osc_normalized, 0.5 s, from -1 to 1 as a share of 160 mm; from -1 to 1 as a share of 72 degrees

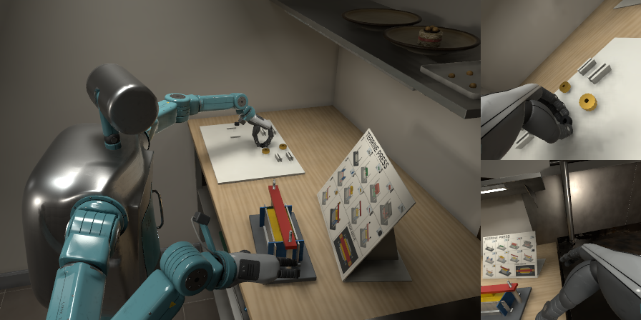R 420 -302 270, 20 74 -65, 97 -26 0, 96, tips 15 -12 123, 24 105 124, 6 106 125. L 510 685 25, 0 0 -100, -98 -19 0, 15, tips 15 -31 124, 24 -62 125, 6 -61 125. Base. Camera 343 -970 893, 4 87 -50, 100 -5 0

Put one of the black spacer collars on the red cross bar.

[0.000, 0.000, 0.000, 0.000, 0.000, 0.000, -1.00, 0.000, 0.000, 0.000, 0.000, 0.000, 0.000, 0.000, 0.000, 0.000, 0.104, -0.375, 0.332, 0.001, 0.001, -0.033, 0.99, 0.000, 0.000, 0.000, 0.000, 0.000, 0.000, 0.000, 0.000, 0.000, 0.000, 0.000, 0.000]
